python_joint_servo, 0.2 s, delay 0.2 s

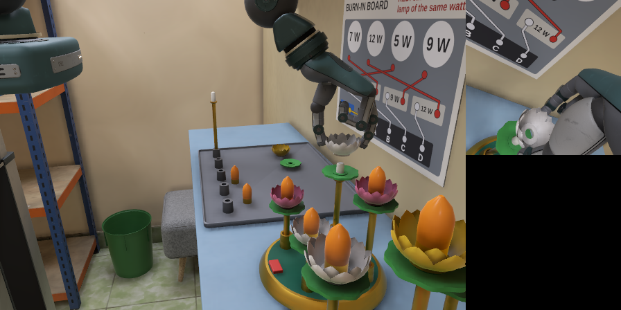R joints 24 44 103 -3 0, 615 -233 1009, 0 0 -100, 91 -41 0, 31, tips 15 15 124, 15 77 125, 6 45 63. Torso joints 790. Base. Camera 371 -736 1193, 13 92 -36, 99 -15 -3
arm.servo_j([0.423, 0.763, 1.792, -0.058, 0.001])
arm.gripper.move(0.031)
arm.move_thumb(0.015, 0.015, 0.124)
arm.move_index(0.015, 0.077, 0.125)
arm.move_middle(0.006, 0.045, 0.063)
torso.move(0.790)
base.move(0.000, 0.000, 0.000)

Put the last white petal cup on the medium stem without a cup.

arm.servo_j([0.426, 0.771, 1.792, -0.065, -0.003])
arm.gripper.move(0.016)
arm.move_thumb(0.016, 0.027, 0.123)
arm.move_index(0.016, 0.067, 0.124)
